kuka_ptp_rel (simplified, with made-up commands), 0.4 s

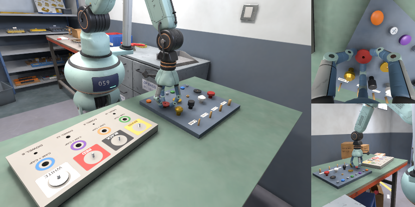R joints -13 35 111 -4 27 -82, 434 107 39, 1 0 -100, -16 99 0, 33, tips 0 -24 146, 21 13 146, -22 12 146. Torso joints 282. Base. Camera 922 -316 383, -70 53 -47, 59 81 4

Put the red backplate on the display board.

PTP_REL {A1 3.92, A2 -3.49, A3 -0.85, A4 1.60, A5 4.19, A6 -5.40}
GRIP(18.4)
